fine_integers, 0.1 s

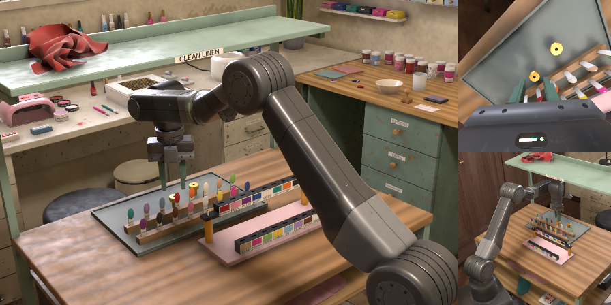R 700 241 72, 0 0 -100, -25 -97 0, 36. Base. Camera -573 523 706, 87 -29 -39, -33 -94 -3
70030,24056,7226,-31150,3924,6,3631,0,0,0

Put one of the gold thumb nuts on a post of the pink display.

70122,24148,6225,-31178,3790,19,3631,-8,-3,0
